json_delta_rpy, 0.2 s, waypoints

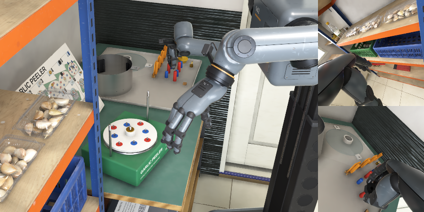R 337 -459 102, 0 0 -100, 4 -100 0, 22, tips 16 26 123, 25 65 125, 6 66 124, -13 40 59. L 428 431 385, 0 -1 -100, -87 -50 1, 96, tips 17 13 122, 29 -106 123, 6 -107 125, -18 -107 121. Base. Camera 593 1201 958, -10 -83 -54, -99 10 3

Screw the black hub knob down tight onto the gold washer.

{"right": {"position": {"x": 51.1, "y": 26.8, "z": 21.1}, "rotation": {"roll": 0.0, "pitch": 0.0, "yaw": 11.0}, "grip": 0.08, "thumb": {"thumb_x": 3.9, "thumb_y": 28.1, "thumb_z": -9.5}, "index": {"index_x": -1.0, "index_y": -14.9, "index_z": -4.9}, "middle": {"middle_x": 0.0, "middle_y": -13.0, "middle_z": -5.5}, "ring": {"ring_x": 0.0, "ring_y": 0.9, "ring_z": -2.0}}, "left": {"position": {"x": 0.0, "y": 0.0, "z": 0.1}, "rotation": {"roll": 0.0, "pitch": 0.0, "yaw": -0.1}}}
